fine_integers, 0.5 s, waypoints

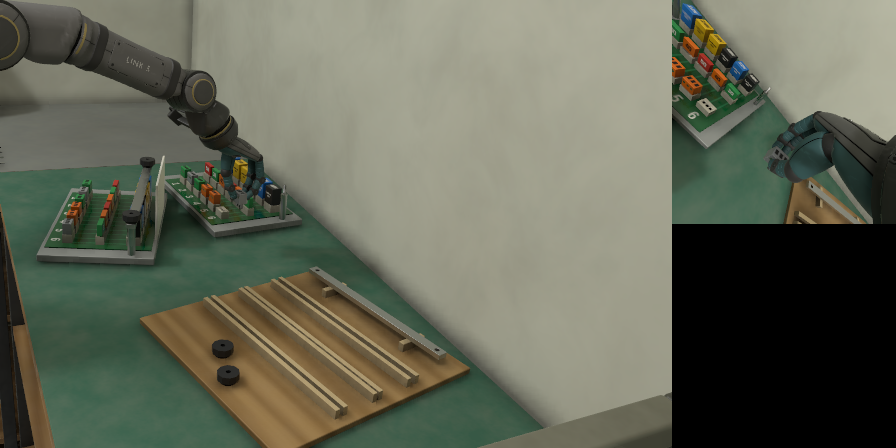R 635 138 119, -1 0 -100, 99 12 -1, 11, tips 12 27 104, 20 50 105, 6 50 105. Base. Camera 192 -976 590, 46 80 -39, 88 -46 11
63455,13840,11947,-20834,-23472,88,1063,1250,2694,10390,2000,4989,10511,571,5045,10488,0,0,0

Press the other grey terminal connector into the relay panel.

65277,26166,9351,-21128,-23210,44,0,1311,3664,10107,1901,4435,10335,533,4550,10294,-5,5,2
